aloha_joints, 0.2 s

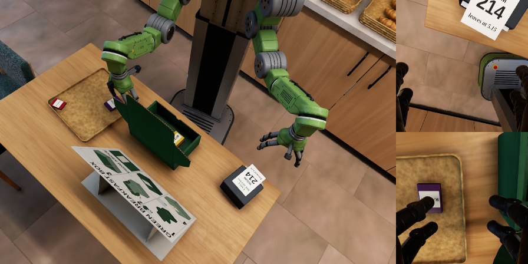R joints 3 -22 62 77 108 162 35, 443 -215 118, 0 1 -100, 36 93 0, 67, tips 18 -41 147, 18 41 147, -18 41 146, -18 -41 147. L joints 35 -21 85 53 111 158 166, 404 427 172, 0 0 -100, 0 -100 0, 126, tips 18 74 147, 18 -74 147, -18 -74 147, -18 74 147. Torso joints 734. Base. Camera 966 220 1084, -47 -10 -88, -41 90 12
[0.617, -0.365, 1.478, 0.918, 1.943, 2.758, 2.896, 1.00, 0.018, 0.074, 0.147, 0.018, -0.074, 0.147, -0.018, -0.074, 0.147, -0.018, 0.074, 0.147, 0.053, -0.376, 1.091, 1.339, 1.877, 2.834, 0.619, 0.53, 0.018, -0.041, 0.147, 0.018, 0.041, 0.147, -0.018, 0.041, 0.146, -0.018, -0.041, 0.147, 0.734, 0.000, 0.000, 0.000]

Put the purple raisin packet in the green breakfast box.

[0.616, -0.365, 1.478, 0.919, 1.942, 2.757, 2.897, 1.00, 0.018, 0.074, 0.147, 0.018, -0.074, 0.147, -0.018, -0.074, 0.147, -0.018, 0.074, 0.147, 0.184, -0.388, 1.091, 1.340, 1.902, 2.796, 0.534, 0.53, 0.018, -0.042, 0.147, 0.018, 0.042, 0.147, -0.018, 0.041, 0.146, -0.018, -0.042, 0.147, 0.734, 0.000, 0.000, 0.000]
